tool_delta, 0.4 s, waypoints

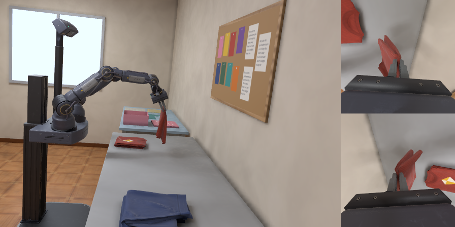R -17 305 1988, 40 89 22, -90 43 -9, 7. L -33 306 2144, 43 89 -14, 90 -42 9, 7. Base. Camera 642, 2 16 99, 100 -10 0

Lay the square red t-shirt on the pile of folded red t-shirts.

R499500500500500500501 L501500499500500500499 B481596501
